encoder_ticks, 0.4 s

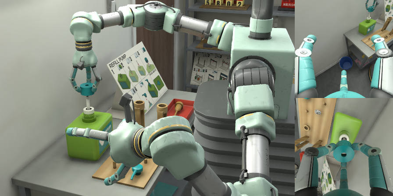R joints 105 10 -109 54 -101 104 -153, 628 -85 273, 0 0 -100, 95 -32 0, 46, tips 0 -31 146, 27 15 146, -28 16 146. L joints -9 57 61 112 -107 108 -131, 370 479 372, 73 -54 -42, -44 -84 31, 142, tips 0 82 147, 71 -41 147, -71 -41 147. Torso joints 389. Base. Camera 104 1199 813, 20 -90 -40, -98 -22 -1
3243,2156,813,2659,894,3232,307,46,0,-31,146,27,15,146,-28,16,146,1946,2698,2745,3320,833,3272,559,142,0,82,147,71,-41,147,-71,-41,147,389,0,0,2048

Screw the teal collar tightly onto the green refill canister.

3211,2162,818,2669,890,3198,328,32,0,-20,143,14,8,142,-16,9,142,1947,2698,2744,3320,833,3272,559,142,0,82,147,71,-41,147,-71,-41,147,389,0,0,2048
